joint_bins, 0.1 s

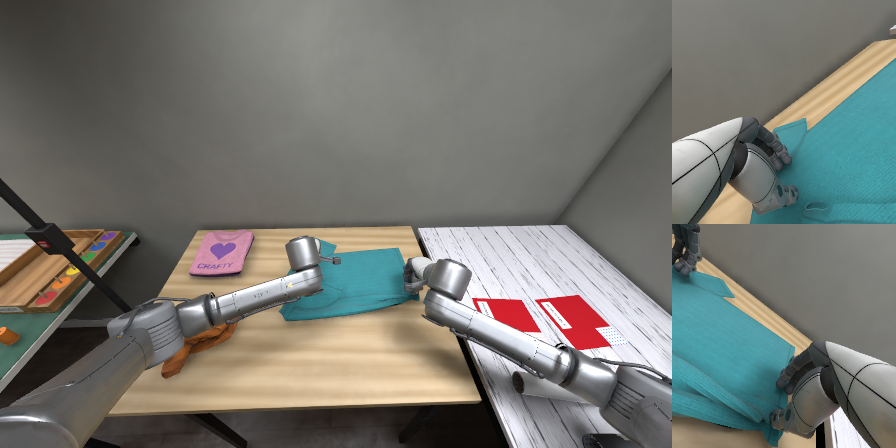R joints 21 48 -47 115 11 -68 62, 597 -255 31, 8 0 -100, 100 1 8, 30, tips 15 28 134, 25 74 135, 7 74 136, -11 74 131. L joints 44 26 -64 93 11 -74 74, 684 52 35, 9 1 -100, -100 0 -9, 29, tips 15 -28 134, 25 -73 135, 6 -73 135, -12 -74 131. Torso joints 748. Base. Camera 140 -4 676, 76 -2 -65, -3 -100 0

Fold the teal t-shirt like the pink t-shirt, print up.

134 127 128 124 136 126 125 73 128 128 128 128 128 128 128 128 128 128 128 128 131 127 129 124 132 129 126 72 128 128 128 128 128 128 128 128 128 128 128 128 128 128 128 128
